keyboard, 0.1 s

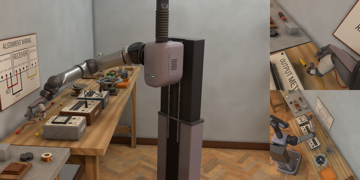R -449 498 1279, 13 91 -40, -95 0 -31, 13, tips 14 21 91, 14 57 91, 6 37 62, -8 34 55. Base. Camera 1418, 0 26 96, 100 0 0

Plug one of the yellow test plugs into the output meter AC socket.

-
